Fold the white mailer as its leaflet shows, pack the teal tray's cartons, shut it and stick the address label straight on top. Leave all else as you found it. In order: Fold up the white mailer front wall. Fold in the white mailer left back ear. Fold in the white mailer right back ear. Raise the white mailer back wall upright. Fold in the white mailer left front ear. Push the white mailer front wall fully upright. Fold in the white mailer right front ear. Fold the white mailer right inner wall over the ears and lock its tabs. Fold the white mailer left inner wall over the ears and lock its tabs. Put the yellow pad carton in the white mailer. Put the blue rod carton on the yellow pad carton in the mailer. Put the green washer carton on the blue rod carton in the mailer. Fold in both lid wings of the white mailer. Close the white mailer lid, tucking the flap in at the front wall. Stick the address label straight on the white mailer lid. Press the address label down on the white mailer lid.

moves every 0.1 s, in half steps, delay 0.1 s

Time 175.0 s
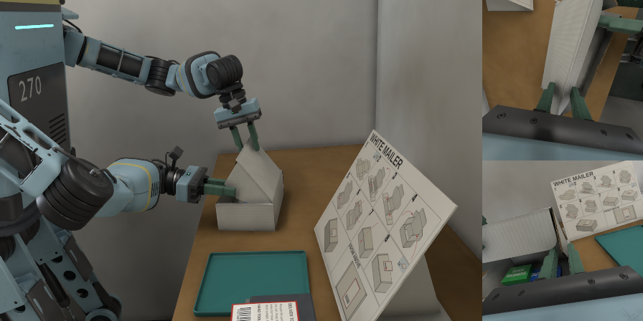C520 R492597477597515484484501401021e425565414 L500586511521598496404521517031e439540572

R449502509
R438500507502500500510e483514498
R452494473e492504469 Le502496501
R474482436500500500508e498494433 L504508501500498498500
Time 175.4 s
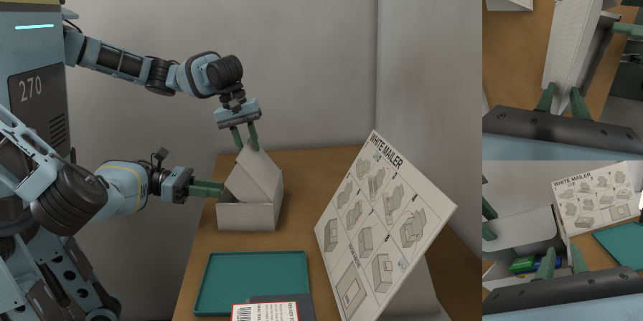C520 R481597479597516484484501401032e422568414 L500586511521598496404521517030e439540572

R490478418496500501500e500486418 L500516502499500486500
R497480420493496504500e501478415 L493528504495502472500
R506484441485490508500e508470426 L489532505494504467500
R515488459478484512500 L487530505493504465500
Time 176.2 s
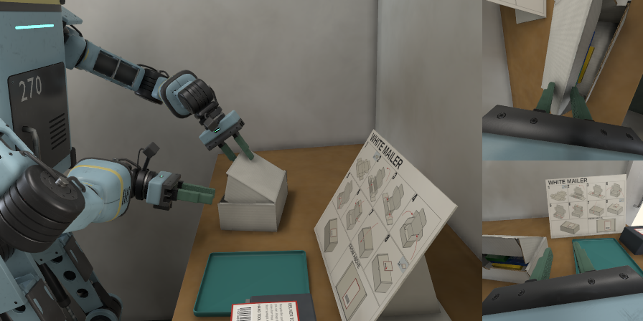C520 R481591455596526495500480402040e425557384 L497594512555583489419556517031e426549584

R521492470475480516500e516448455 L488526503497500488500
R521494470475480516500e514446457 L488518503502500510503
R521494470473480517500e509446461 L488514503504500526500
R519494468473480517503e507446463 L488510503506500532506
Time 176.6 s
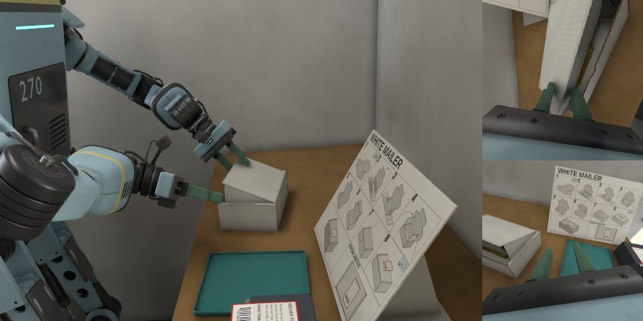C520 R485589449593538503518462409040e428546374 L494599513562578488424563516036e421553586

R517494469473480517500 L488510503507498535500
R519496468473480517500 L488510503507498537505
R521492468473480517500 L488510503507500535500
R519494468473480517500 L488512503507500535505
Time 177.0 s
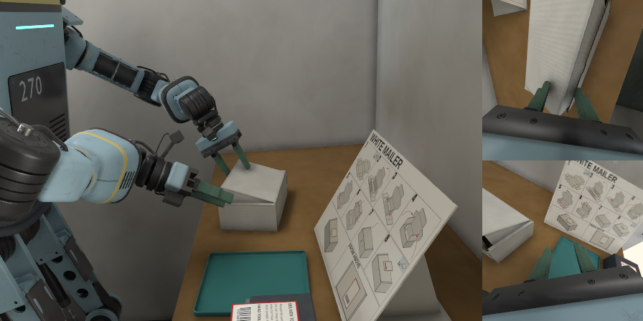C520 R488588443587549508535450421043e429534366 L492601513543590492412544518048e427549582

R517494469475480516500 L488514503507500535500
R518494467473480517500 L492514502506500533503
R518494467473480517500 L494516501505498530500
R519492468473480517500e508446492 L496518501504498526500
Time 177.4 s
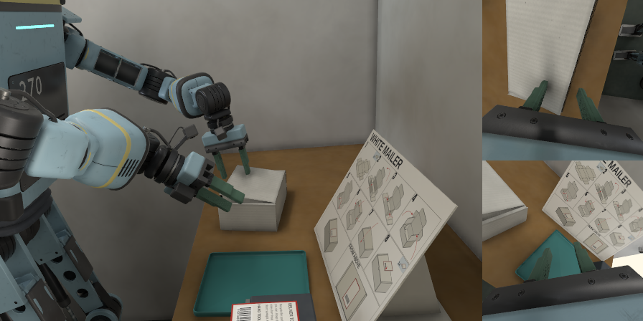C520 R493586436579561509553441439043e429523361 L489603514518598496404518520057e433547576

R518492467473480517500e509446496 L498520500504500517500
R518492467473480517500 L500520502502500510500
R516494465473480517500 L500514500
R516492465473480517500 L500506502500500502500
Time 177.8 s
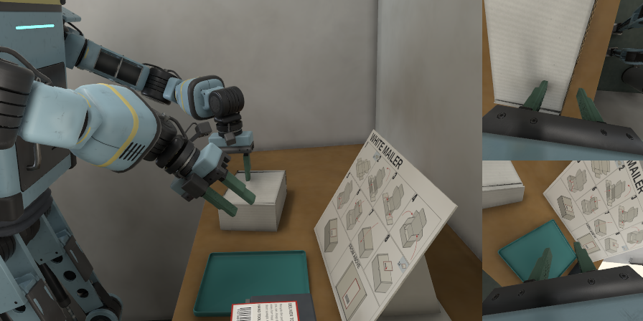C520 R497584428569572507569439461043e431512360 L489607514502600499402502520057e436546571

R516494463475480515500 L500484502
R513496460476482512504 L501460504502500501494
R502500450481486505500 L512452516
R489508439485490498504e473490474 L522464532500500500481
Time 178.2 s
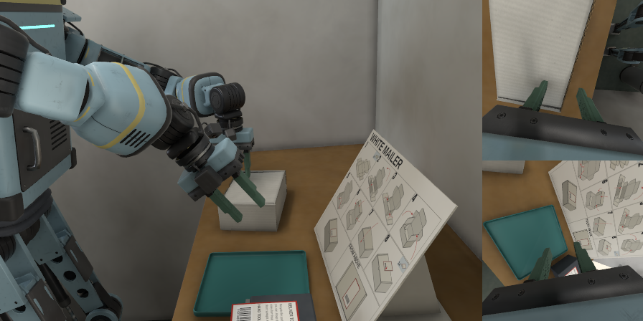C520 R500583419558582501581443487048e431505360 L489603514500600500402500520057e436545571

R474516428489494490500 L535480551
R466520420494498485505 L545490565500500500469
R458526414497498480500 L548496570
R455526412498500476504 L548496570500500500483
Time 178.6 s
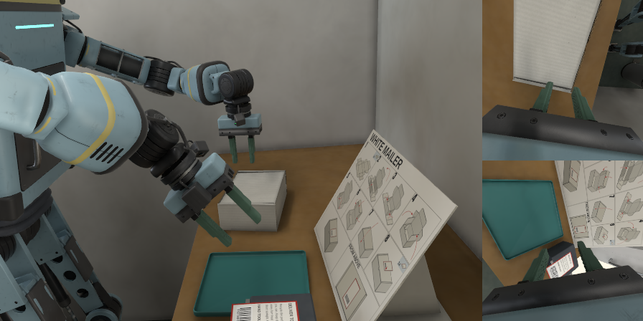C520 R495586403563578497578437496056e421505351 L496597525500600500402500520030e437541575

R455526412500500475500 L548494570
R458528416500500477500 L546496567
R471538433500500484500 L529498542
R487546458500500490500
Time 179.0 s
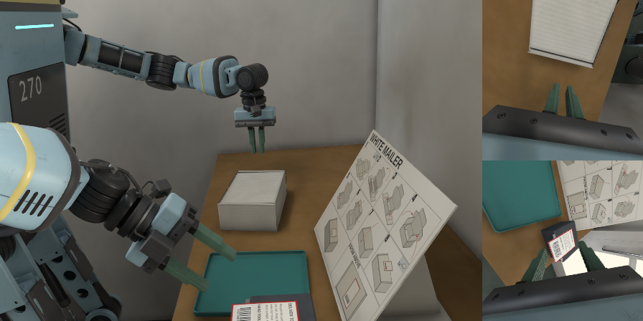C520 R485592384576565497565424497060e401512340 L507596540500600500402500520013e439536576

R498532482
R501510496500500498500 L500502500
hold
hold
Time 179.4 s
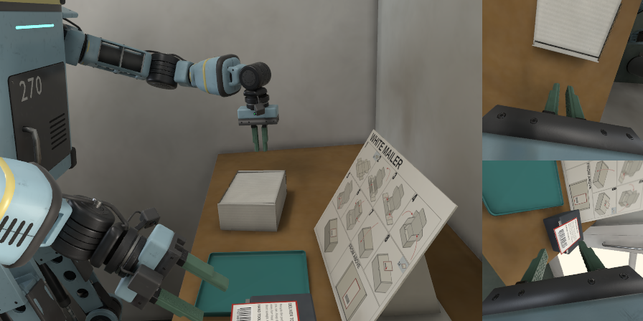C520 R484598378579562496562421497060e398515339 L508596541500600500402500520013e439536576

R514508499e516496504
R528516495
R530520497
R524520498
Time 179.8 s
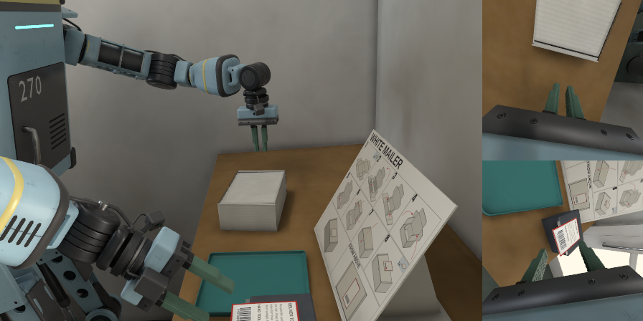C520 R487600378579561496561421497060e402515340 L508596541500600500402500520013e439536576

R522518499
R520516499
R513510501
hold
